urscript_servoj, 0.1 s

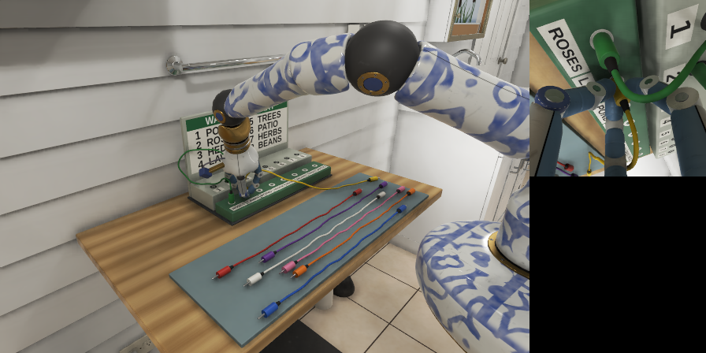R joints -56 60 -44 70 21 55 54, 612 247 56, 25 -26 -93, 78 -51 35, 9, tips 0 -11 145, 11 9 146, -11 2 147. Torso joints 515. Base. Camera -53 631 446, 76 -50 -42, -56 -83 -1
servoj([-0.9739, 1.0491, -0.7741, 1.2288, 0.3620, 0.9582, 0.9433])
rq_move(240)
set_thumb([0.000, -0.011, 0.145])
set_index([0.011, 0.009, 0.146])
set_middle([-0.011, 0.002, 0.147])
set_torso([0.515])
set_base([0.000, 0.000, 0.0000])

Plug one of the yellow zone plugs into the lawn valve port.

servoj([-0.9740, 1.0481, -0.7754, 1.2274, 0.3607, 0.9590, 0.9439])
rq_move(238)
set_thumb([0.000, -0.010, 0.144])
set_index([0.013, 0.011, 0.146])
set_middle([-0.012, 0.004, 0.146])
set_base([0.000, 0.000, 0.0001])
